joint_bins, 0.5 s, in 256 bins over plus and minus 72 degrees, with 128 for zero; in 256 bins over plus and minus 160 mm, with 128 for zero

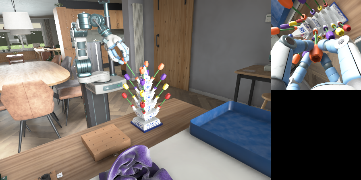R joints 76 -68 8 82 -51 58 -135, 537 -51 1162, 38 36 -85, -92 9 -37, 21, tips 0 -18 156, 19 0 157, 0 21 157, -21 0 157. Torso joints 583. Base. Camera 1374 -551 1306, -78 53 -32, 58 82 -5

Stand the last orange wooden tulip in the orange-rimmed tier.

128 125 129 131 134 126 123 10 128 128 128 128 129 128 128 128 128 128 129 128 128 128 128 128
